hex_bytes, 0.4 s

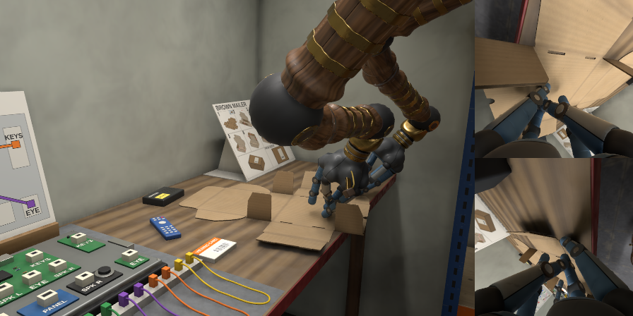R 376 358 1245, -66 74 12, -3 13 -99, 0, tips 0 28 160, 28 4 189, -1 36 190, -32 4 190. L 231 365 1042, -31 87 40, -78 1 -62, 0, tips 0 -25 162, 18 -5 187, -1 -34 190, -32 -4 189. Base. Camera 401, 0 22 98, 100 -1 0

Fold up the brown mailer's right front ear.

7E582E80071C77B8EBFFF80080C7F880F80B80080080080080080080080380180E800800800FFF8008008008448067FD800800800800800800800800800
